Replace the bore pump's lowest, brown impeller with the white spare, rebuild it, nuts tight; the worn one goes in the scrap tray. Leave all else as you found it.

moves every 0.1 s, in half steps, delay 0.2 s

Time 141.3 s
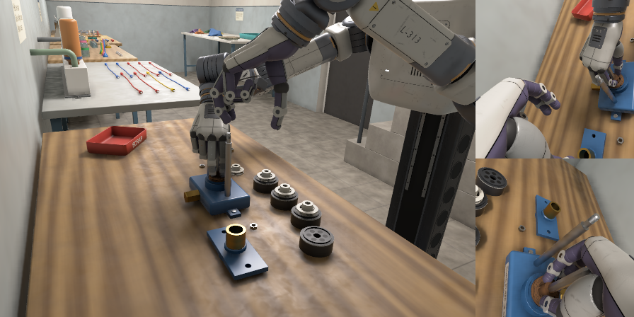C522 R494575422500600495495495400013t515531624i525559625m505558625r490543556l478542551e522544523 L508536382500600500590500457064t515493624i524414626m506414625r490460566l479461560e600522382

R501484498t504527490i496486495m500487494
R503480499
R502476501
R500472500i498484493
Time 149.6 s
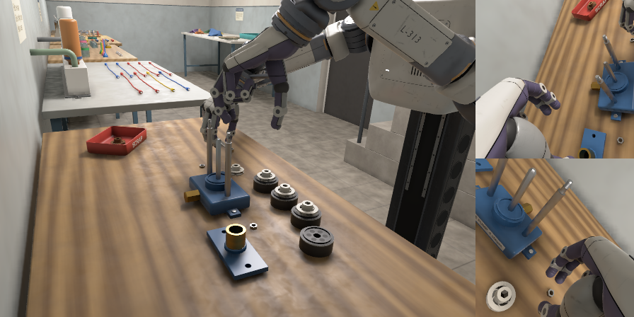C522 R496573459497600498427496432030t514524624i523569625m506569625r490540566l479539559e524546558 L508536382500600500590500457064t515493624i524414626m506414625r490460566l479461560e600522382

R523500488
R511500494
hold
hold
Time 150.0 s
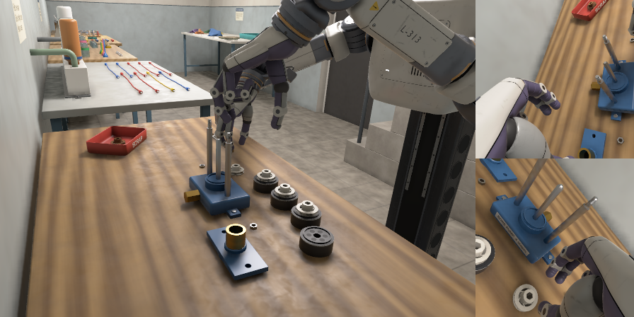C522 R503572455499600499430498428030t514524624i523569625m506569625r490540566l479539559e523547554 L508536382500600500590500457064t515493624i524414626m506414625r490460566l479461560e600522382

hold
R500506500500490500500t501503500i500499500m500499500
R500510500500480500500t501509498i500496499m500496499r500501498l500500499e500494515
R498516499500470500500t501504500i500498500m500498500r500500499l500499500e499490522
R498520499498464499500t501509498i500496499m500495499r500500498l500500499
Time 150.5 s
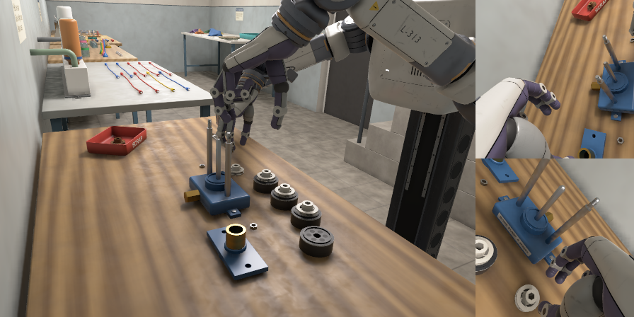C522 R504573455499600499432499427030t515524624i523569625m506569625r490540566l479539559e524547554 L508536382500600500590500457064t515493624i524414626m506414625r490460566l479461560e600522382

R500538500498466499500t499496501i500501501m500501501r500500501l500500501
R502556501498472499500
R499560502500484500500t499494501
R499550502
